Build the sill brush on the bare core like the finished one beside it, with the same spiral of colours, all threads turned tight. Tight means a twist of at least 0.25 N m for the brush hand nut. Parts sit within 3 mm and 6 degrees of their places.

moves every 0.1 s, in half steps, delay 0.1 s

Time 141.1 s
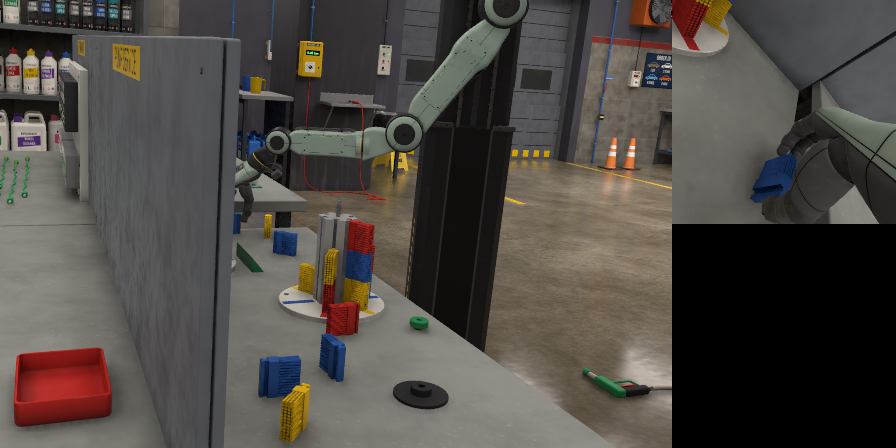C513 R433614740495597526402500480058t520518649i531595650m508595650r487549579e550545729

Rt501517497r500500496
Rt501518497i499488499m500489498r500500497
R501500502r500500497
Rr500500497
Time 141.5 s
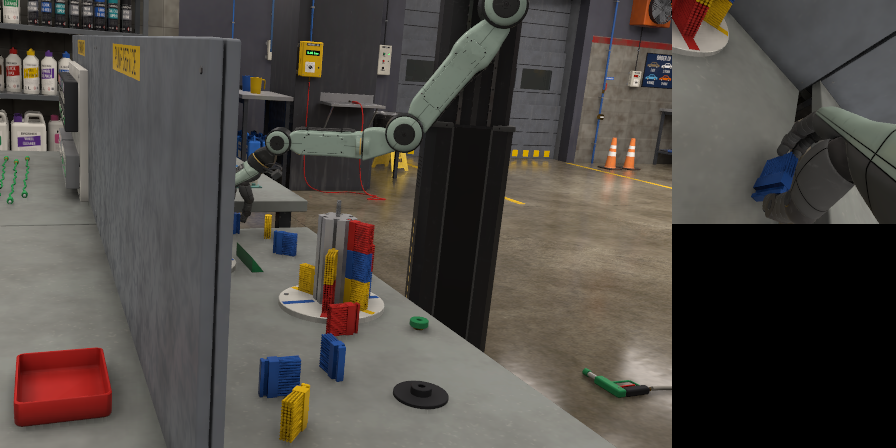C513 R433614740495597526402500480056t520519648i531594650m508595650r487549574e550545729

Rr500501497
hold
R500496500t500519497r500501497
R500486500e498484501
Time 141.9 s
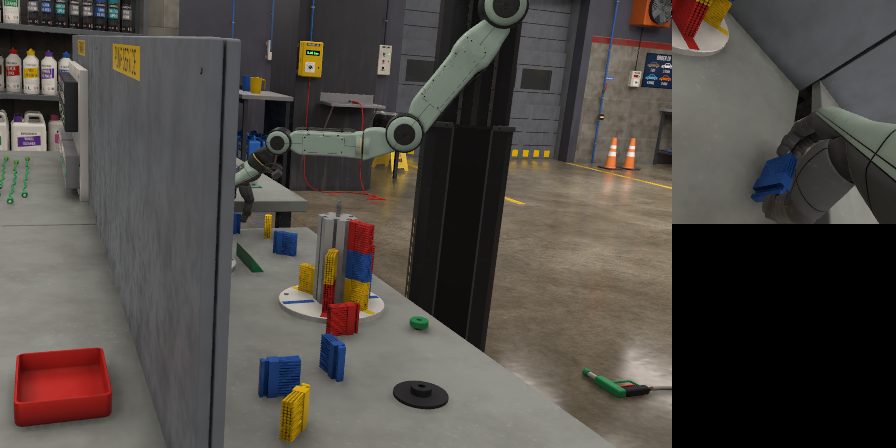C513 R433614740495597526402500480056t520519648i531594650m508594650r487550571e550545729

R500470500e498466501
R500454500r500501498e500458500
R502446499e500460500
R502452499e500460500
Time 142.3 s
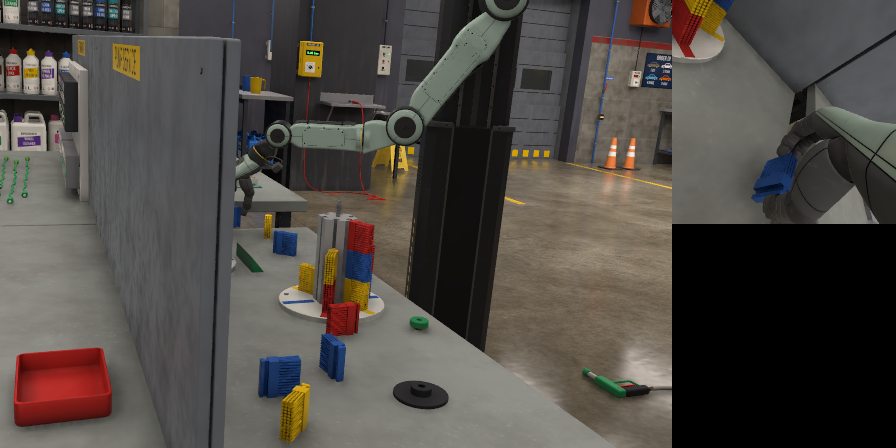C513 R433606740495597526402500480056t519519648i531593650m508594650r487551568e550537729

R500458500e498458501
R500460500e498458501
R500456500e498458501
R500458500e500458500
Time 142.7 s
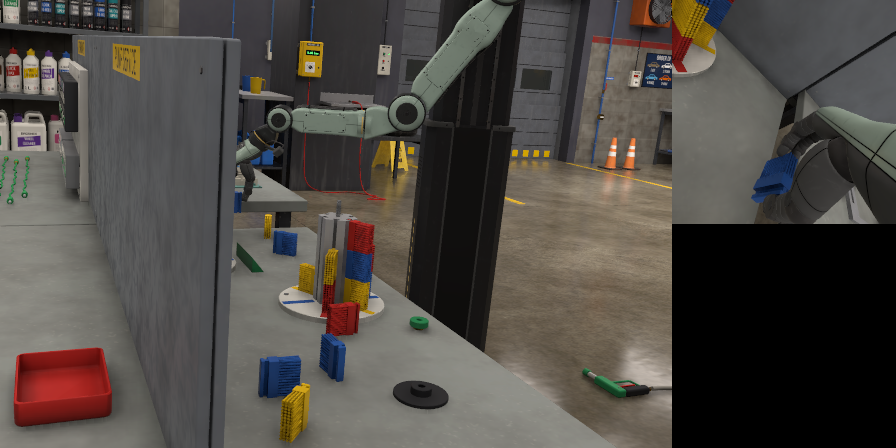C513 R433596740495597526402500480056t519519648i531593650m508594650r487551567e550527729

R500462500e498458501
R500474500e498458501
R500488500
hold
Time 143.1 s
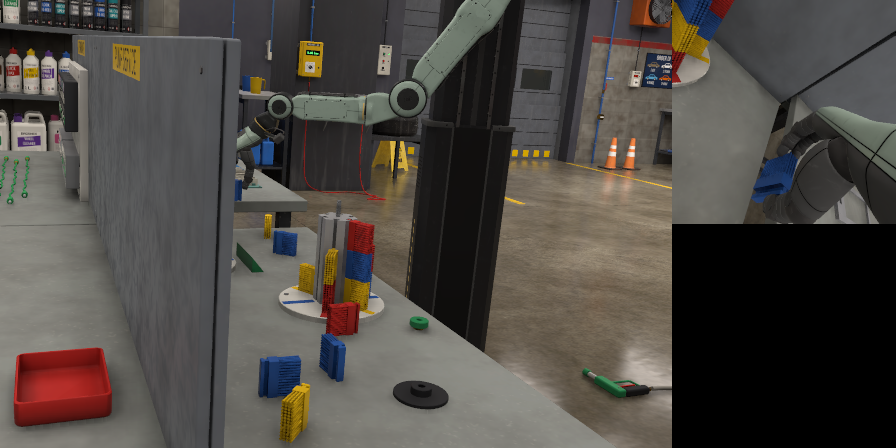C513 R433589740495597526402500480056t519519648i531593650m508594650r487551567e549519729

hold
hold
hold
R514500476500496500500
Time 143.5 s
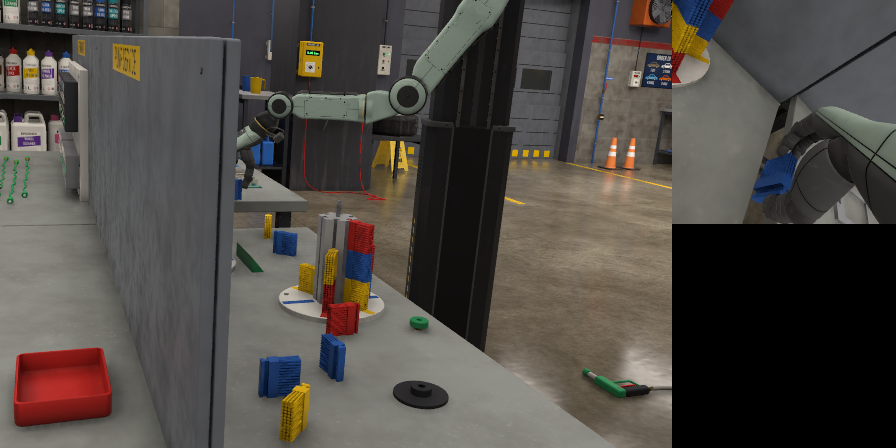C513 R433589740495597526402500480056t519519648i531593650m508594650r487551567e550520729

R528502449500492500500
R539504427500482500500
R544504418500472500500
R547506415500466500500
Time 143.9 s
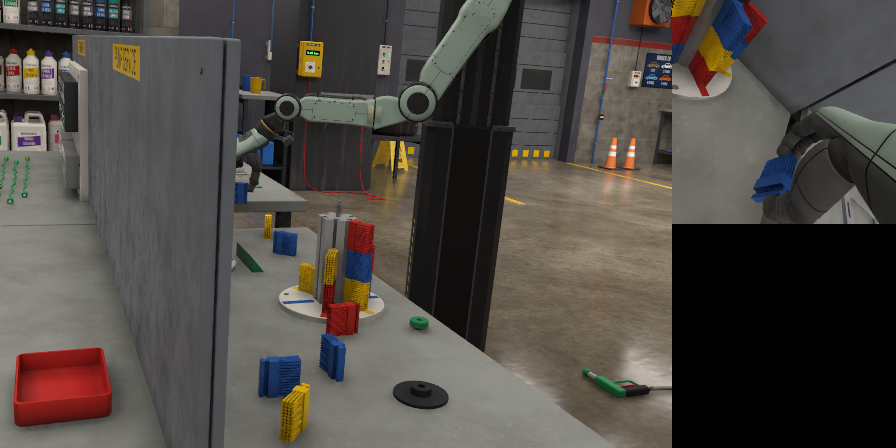C513 R441590726491596525405500467056t519519648i531593650m508594650r487551567e558525725

R546506417499464498500
R546508417499464498500
R544508415498466501500
R544510415497466500500
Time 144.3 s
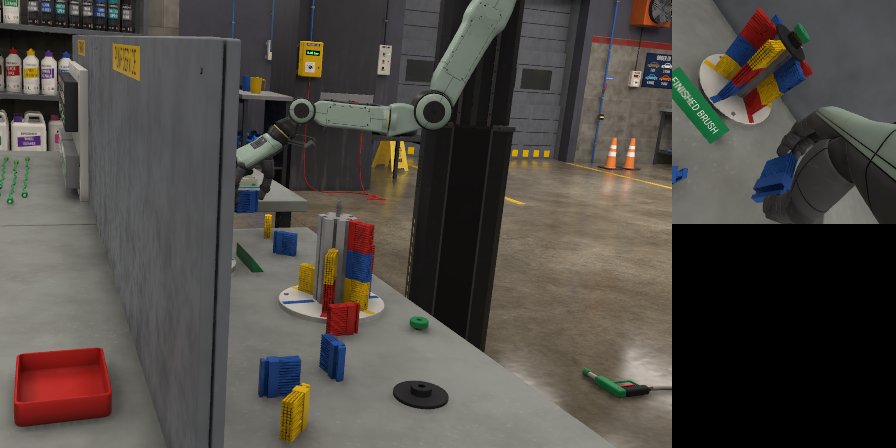C513 R451592707485596522417500444056t519519648i531593650m508594650r487551567e567529722

R546510417499464498500
R546512417499464498500
R546512417499464498500
R544514418500464500500
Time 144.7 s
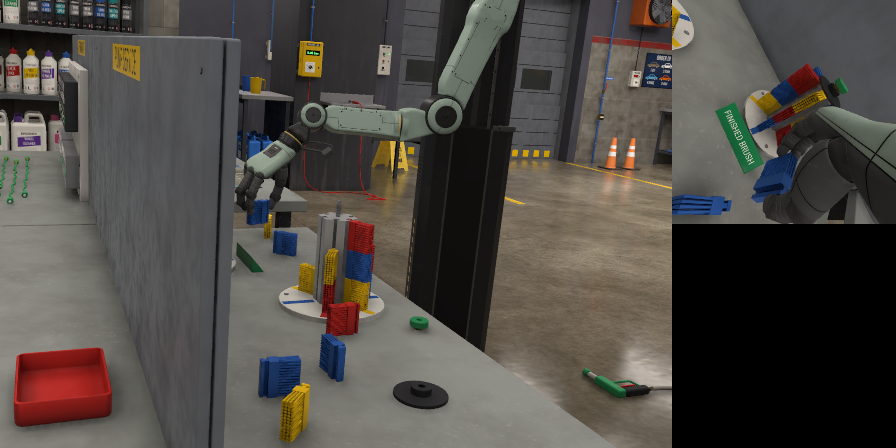C513 R461594688480596517436500423056t519519648i531593650m508594650r487551567e572531719

R544516418498464501500
R544520418497464500500
R544522418499464498500
R543526419499464498500
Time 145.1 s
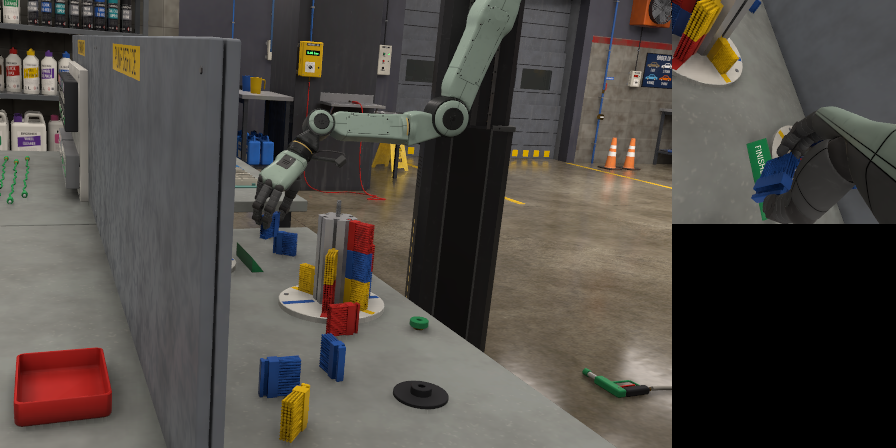C513 R470599670476596511459500409056t519519648i531593650m508594650r487551567e574531716

R541532423499466498500
R535542433499474498500
R528550446497482500500
R516550469497490500500
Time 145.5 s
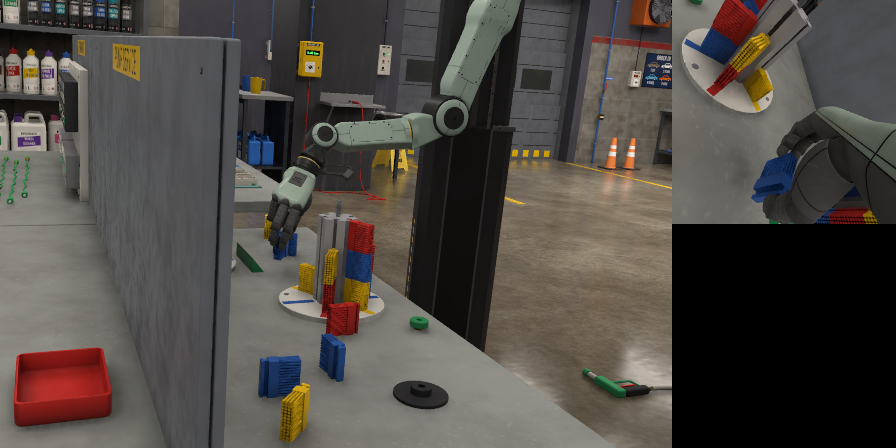C513 R478608655475597506478500402056t519519648i531593650m508594650r487551567e573530712

R505542491
R500522500
hold
hold
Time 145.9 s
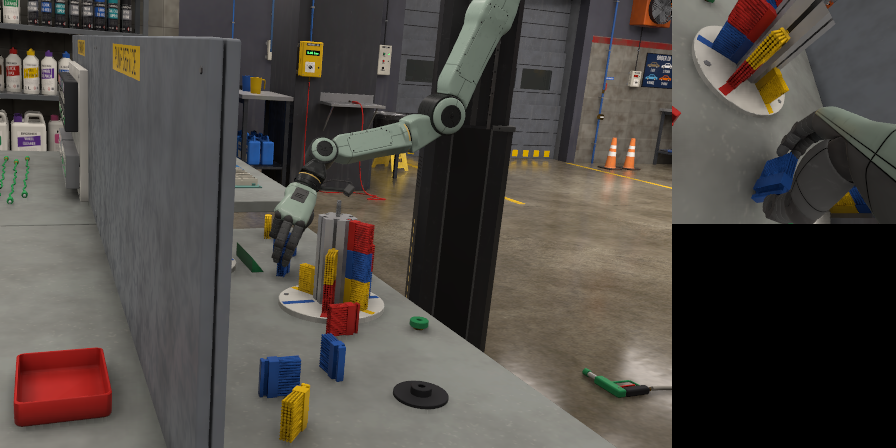C513 R479613653475597505480500402056t519519648i531593650m508594650r487551567e571529711

R501500502
hold
hold
Rt501510499i500495499m500495499
Rt501500500i500499500m500499500
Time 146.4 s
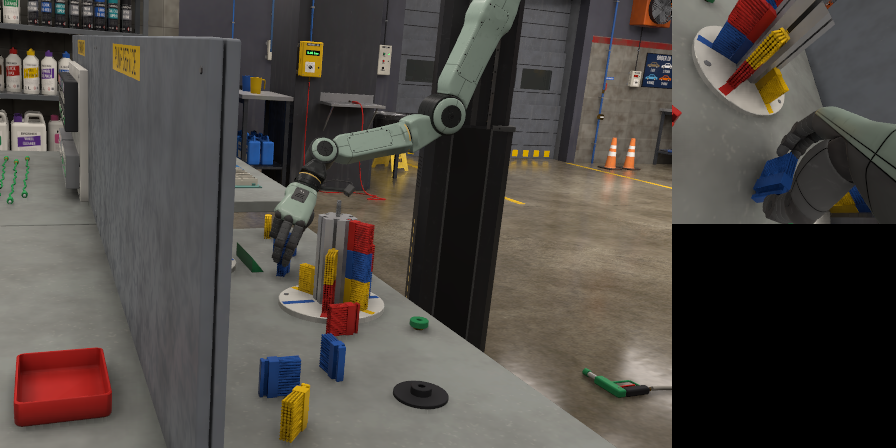C513 R479614654475597505480500402056t519519648i531593650m508594650r487551567e571529711

Rt500499500i500501500m500501500
hold
Rt499500500i500501500m500501500
Ri500501500m500501500
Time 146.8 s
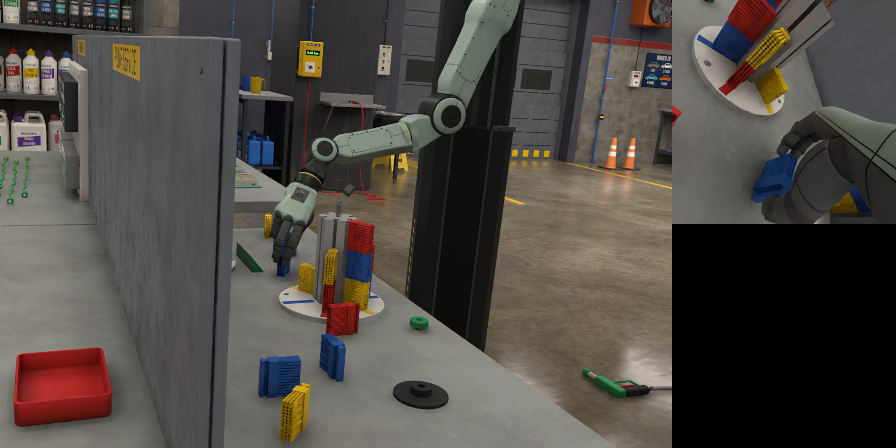C513 R479613654475597505480500402059t520517649i531595650m508596650r487551567e571529711

Rt500495500i500505500m500505500r500500501
Rt500495500r500498506
Rt500497500m500503500r500497508
Rr500498508
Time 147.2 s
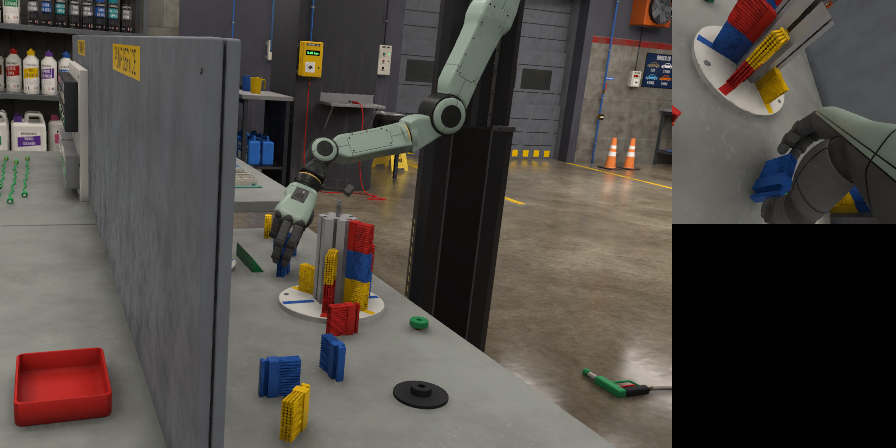C513 R479613654475597505480500402068t519512649i531599650m508600650r487549571e571529711

R500488500t500498500i500503500m500502500r500500506
R499464498t500494500i500506500m500506500r500500504
R499454498500508500500
R500464500500522497500r500500501
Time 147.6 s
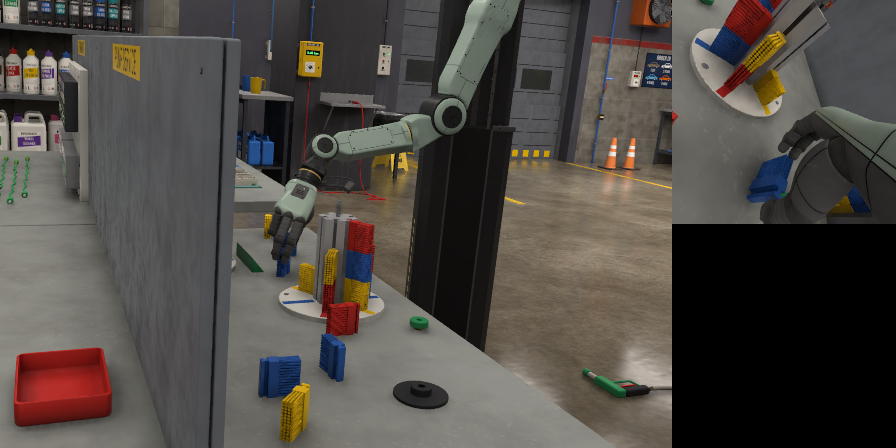C513 R479608653474597505479499402076t519509649i531604650m508604650r487548579e573530712

R502480499498530494500r500500501
R497486497498534494500
R497490497498536494500t500505500i500497500m500496500
R497490497498534494500t500508500i500493500m500493500
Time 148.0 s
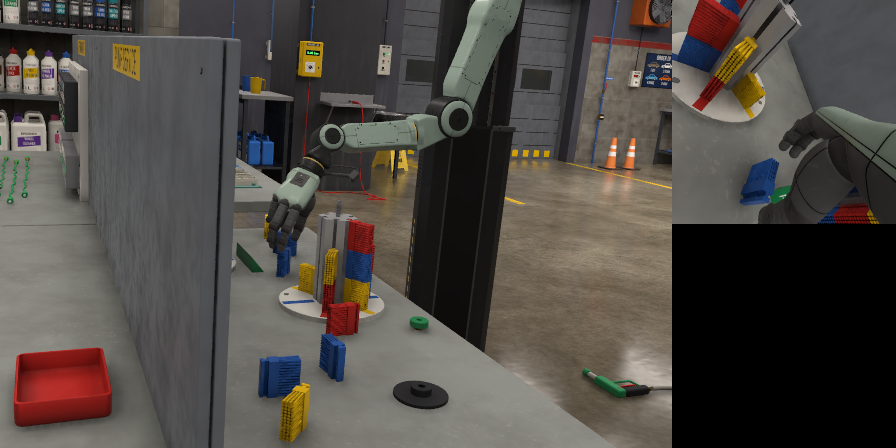C513 R479604653480598509457500410080t519507649i531605650m508606650r487548580e576531712

R499490498497534497500t500511500i500490500m500490500
R499490498497536497500t500511500i500489500m500490500
R499492498496536495500t500511500i500489500m500489500
R497490497496534495500t500509500i500489500m500489500
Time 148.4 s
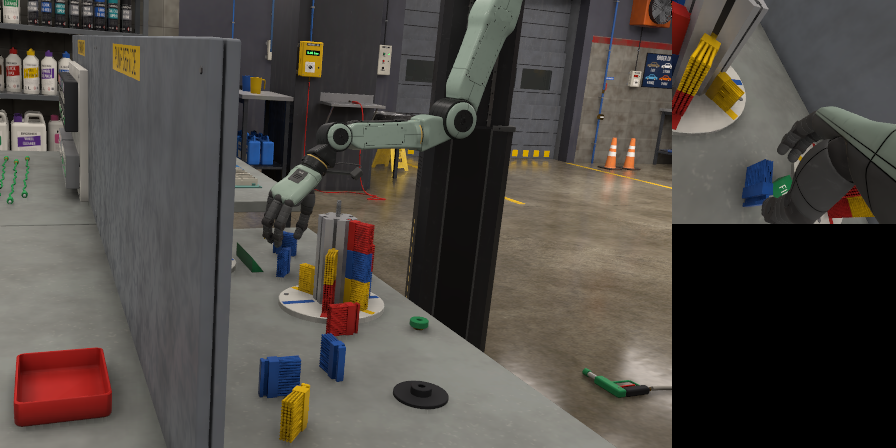C513 R479602653487598511434500425055t519519649i531593650m508594650r487548580e578532711

R497492497496534495500t500509500i500495500m500494500
R497492497496536498500t500502500i500495500m500495500
R497490497496536498500t500503500i500496500m500496500
R499490496495534497500t500501500i500498500m500499500
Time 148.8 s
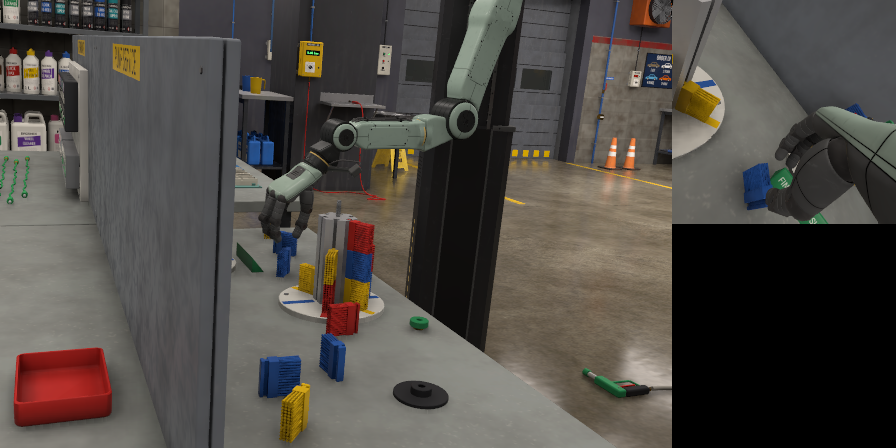C513 R478600653493599511416500445038t519527649i531585650m508585650r487548580e579532709

R496490495495534497500t501508499i499496499m500497499r500500498
R496492495496536498500t500502500i500499500m500499500r500501500
R496494495494536499500t500503499i500497499m500497499
R497494497494534499500t500498500i500501500m500500501r500500501
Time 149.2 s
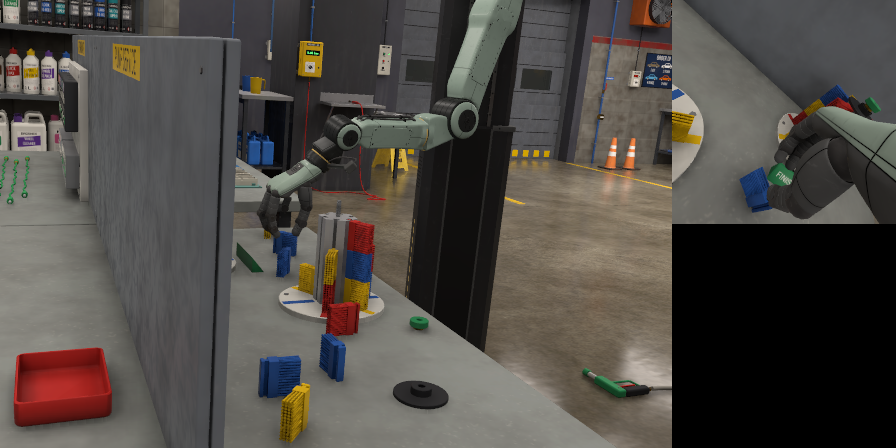C513 R478598651497600508405500470031t520532648i531581650m508582649r487549579e578531707

R499496496494534499500
R498500494494536499500
R496504495494536499500
R497508497494534499500
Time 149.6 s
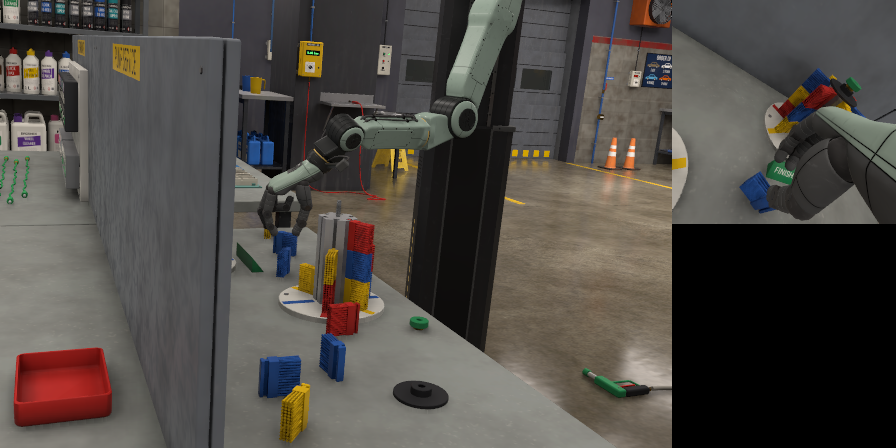C513 R477598650499600504400499493032t520531648i531582649m508582650r487549580e577530705

R500514500496532498500
R500516500496526501500
R500514500498518501500
R501508502500508500500
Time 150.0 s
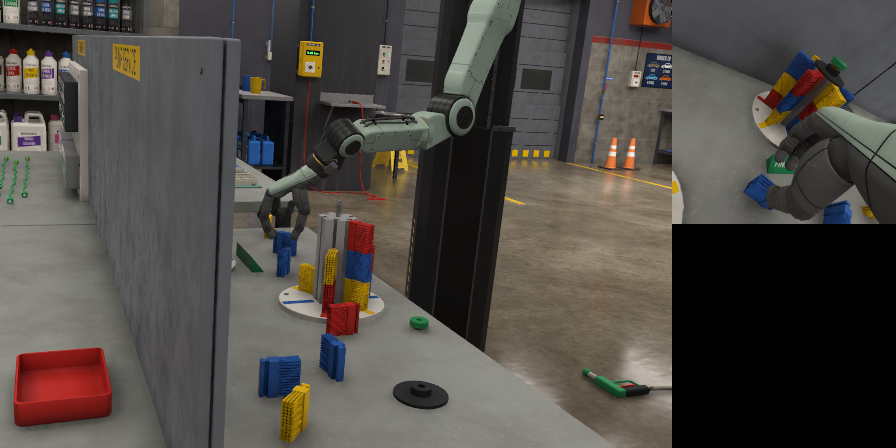C513 R477600650500600500401500517032t520531648i531582650m508582650r487548580e575529701

hold
hold
hold
R503516500
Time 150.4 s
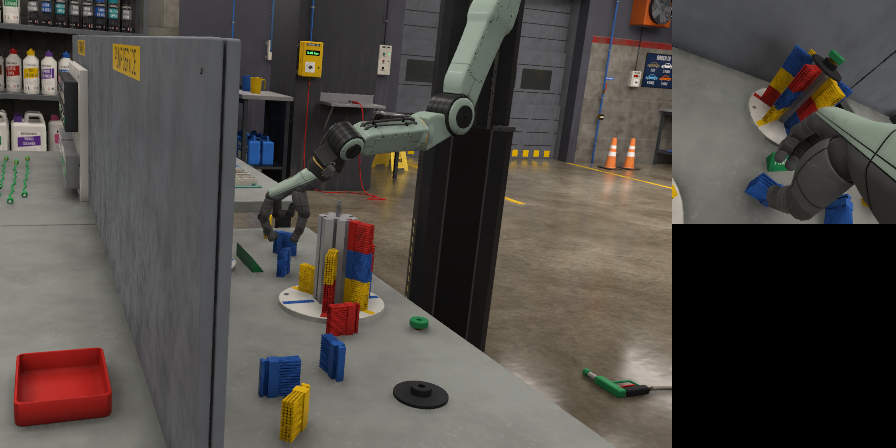C513 R477601650500600500402500521032t520531648i531582650m508582650r487548580e574528700

R503534500500502500500
R500542500
R500544500t500501500m500497499
R501538502t500504500i500496500m500494499
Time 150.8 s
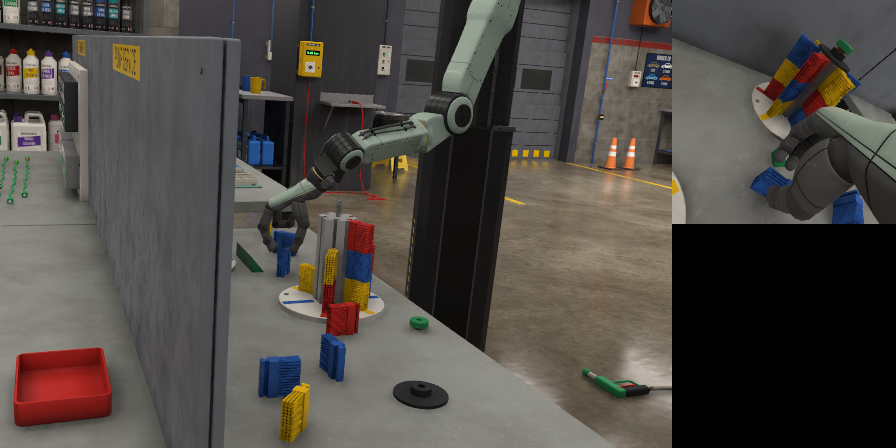C513 R477610650500600500402500522032t520531648i531582650m508581650r487548580e572527699

R501528502t500507501i500493501m500491500
R500514500t500510500i500490500m500490500
Rt500510500i500490500m500495500
Rt500499500i500495500m500499500
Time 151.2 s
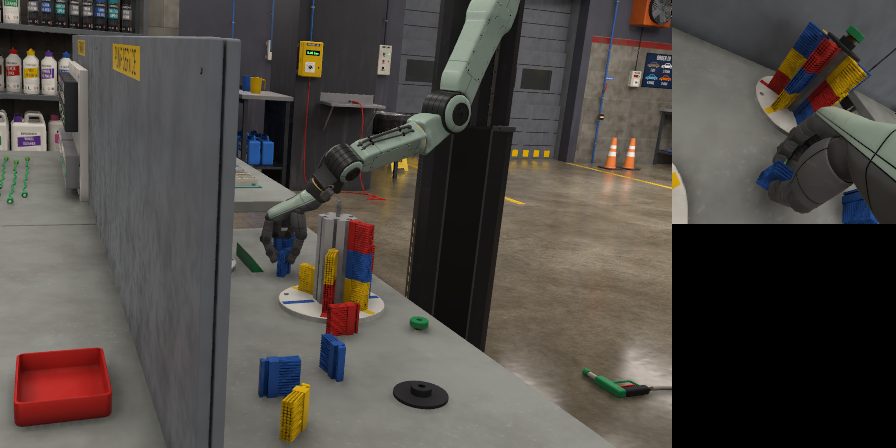C513 R477614650500600500402500522016t520538649i531573650m509572650r487548580e571527698

Rt500504498i500499499m499497498
Rt501512496i499496498m499493497r500500497
Rt502520494i499493497m499491496r500500496
R502496499t502519494i498491497m500491496
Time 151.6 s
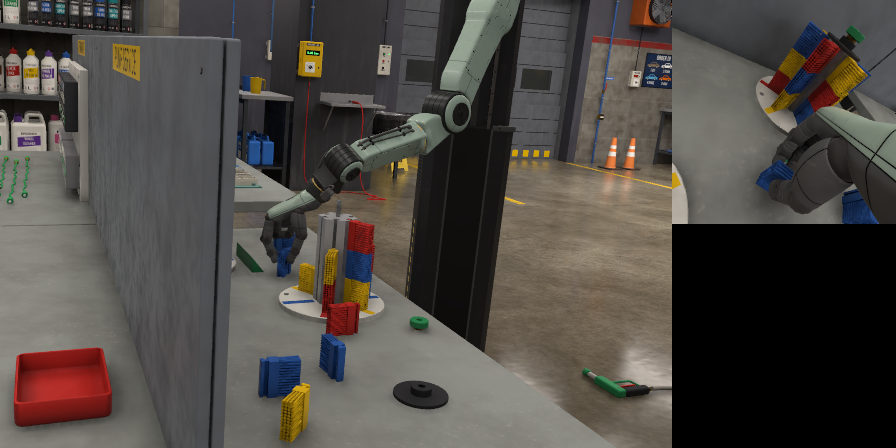C513 R477614650500600500402500522014t520539648i531573650m508572650r487549577e571527698

R501478494m500491496r500500497
R501456486r500500497
R504440461r500500497
R506434438r500501497
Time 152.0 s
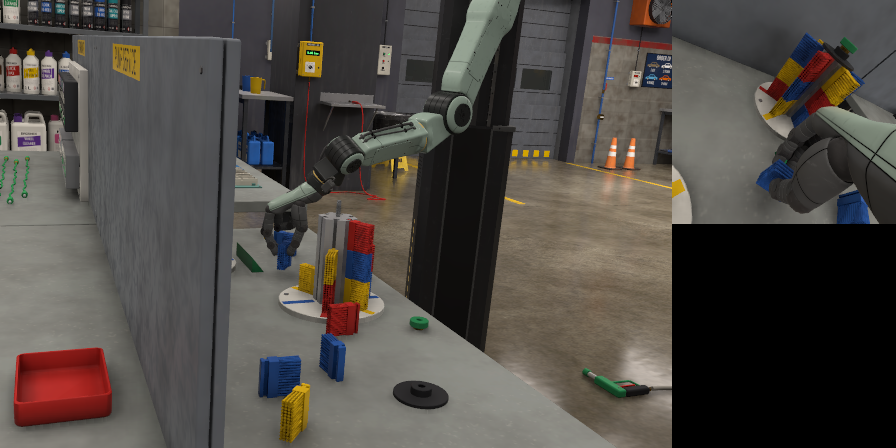C513 R478606646500600500402500522014t520539648i530573650m509572650r487549573e573527697

R506434425500498500500r500501497
R510438420
R510440417r500501497
R509440418500498500500
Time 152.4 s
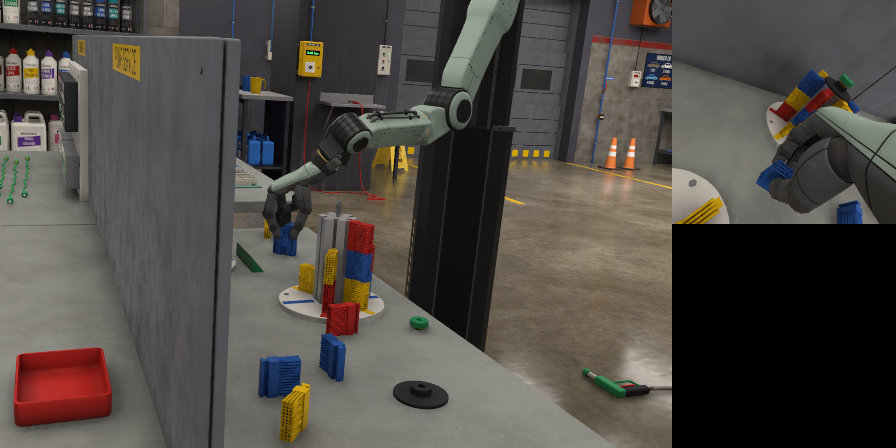C513 R480593631499600500402499521014t520539648i530573650m509572650r487550570e571524691

R509442418
R510444417500498500500r500502498
R513442417
R516442418500498500500
